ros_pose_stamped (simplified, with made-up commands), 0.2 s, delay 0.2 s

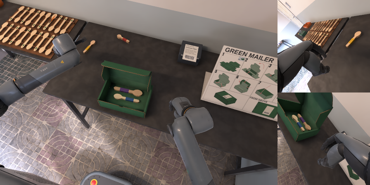R 540 -243 913, 0 0 -100, 88 47 0, 30, tips 16 23 124, 26 70 125, 6 70 125, -15 70 121. L 675 359 898, 0 0 -100, -45 -89 0, 31, tips 17 -23 123, 26 -70 124, 6 -71 124, -15 -70 121. Base. Camera 209 -184 1659, 45 15 -88, 32 -95 0
right_pose: {position: {x: 0.5395, y: -0.2430, z: 0.9135}, orientation: {x: 0.515, y: 0.857, z: -0.001, w: 0.002}}
right_gripper: {position: 0.0305}
right_thumb: {thumb_x: 0.0164, thumb_y: 0.0233, thumb_z: 0.1239}
right_index: {index_x: 0.0256, index_y: 0.0702, index_z: 0.1250}
right_middle: {middle_x: 0.0056, middle_y: 0.0704, middle_z: 0.1248}
right_ring: {ring_x: -0.0147, ring_y: 0.0702, ring_z: 0.1206}
left_pose: {position: {x: 0.6752, y: 0.3586, z: 0.8982}, orientation: {x: 0.973, y: -0.232, z: 0.002, w: 0.001}}
left_gripper: {position: 0.0308}
left_thumb: {thumb_x: 0.0171, thumb_y: -0.0230, thumb_z: 0.1232}
left_index: {index_x: 0.0256, index_y: -0.0701, index_z: 0.1243}
left_middle: {middle_x: 0.0056, middle_y: -0.0705, middle_z: 0.1242}
left_ring: {ring_x: -0.0146, ring_y: -0.0699, ring_z: 0.1206}
base: {forward: 0.0000, left: 0.0000, turn_left: 0.000}

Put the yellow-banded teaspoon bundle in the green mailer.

right_pose: {position: {x: 0.5398, y: -0.2430, z: 0.9134}, orientation: {x: 0.515, y: 0.857, z: -0.001, w: 0.002}}
right_gripper: {position: 0.0309}
right_thumb: {thumb_x: 0.0170, thumb_y: 0.0227, thumb_z: 0.1236}
right_index: {index_x: 0.0251, index_y: 0.0702, index_z: 0.1250}
right_middle: {middle_x: 0.0056, middle_y: 0.0708, middle_z: 0.1251}
right_ring: {ring_x: -0.0149, ring_y: 0.0702, ring_z: 0.1205}
left_pose: {position: {x: 0.6756, y: 0.3586, z: 0.8980}, orientation: {x: 0.973, y: -0.232, z: 0.002, w: 0.001}}
left_gripper: {position: 0.0311}
left_thumb: {thumb_x: 0.0172, thumb_y: -0.0231, thumb_z: 0.1232}
left_index: {index_x: 0.0254, index_y: -0.0706, index_z: 0.1242}
left_middle: {middle_x: 0.0056, middle_y: -0.0706, middle_z: 0.1242}
left_ring: {ring_x: -0.0148, ring_y: -0.0700, ring_z: 0.1206}
base: {forward: 0.0479, left: -0.0006, turn_left: -0.018}
